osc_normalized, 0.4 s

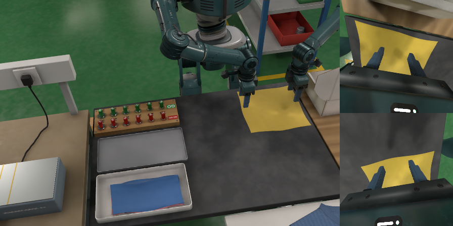R 339 51 71, -1 0 -100, -100 2 1, 60. L 347 261 71, 0 1 -100, 100 -2 0, 60. Base. Camera 1360 -316 1097, -70 4 -72, 13 99 -7

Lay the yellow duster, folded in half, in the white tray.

[0.012, 0.075, -0.191, 0.000, 0.000, 0.000, -0.10, 0.013, 0.071, -0.192, 0.000, 0.000, 0.000, -0.10, 0.000, 0.000, 0.000]
